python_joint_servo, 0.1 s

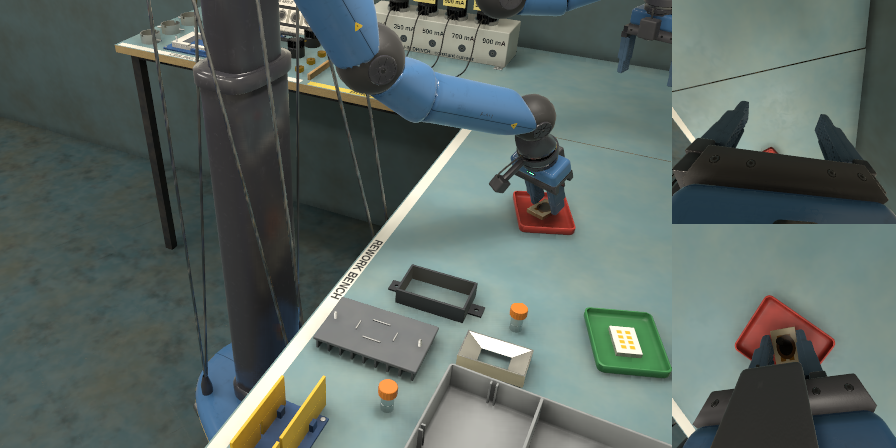R joints -53 22 49 11 -47 -24, 385 248 35, 14 42 -90, 95 -31 0, 35. L joints 42 23 83 1 -103 -148, 457 548 204, 4 2 -100, 96 -28 4, 94. Torso joints 831. Base. Camera 634 -848 712, -45 69 -57, 83 55 0
right.servo_j([-0.933, 0.387, 0.857, 0.192, -0.817, -0.422])
right.gripper.move(0.035)
left.servo_j([0.728, 0.401, 1.448, 0.012, -1.799, -2.579])
left.gripper.move(0.094)
torso.move(0.831)
base.move(0.000, 0.000, 0.000)

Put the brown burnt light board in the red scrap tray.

right.servo_j([-0.932, 0.407, 0.795, 0.201, -0.775, -0.434])
right.gripper.move(0.025)
left.servo_j([0.728, 0.401, 1.447, 0.012, -1.799, -2.580])
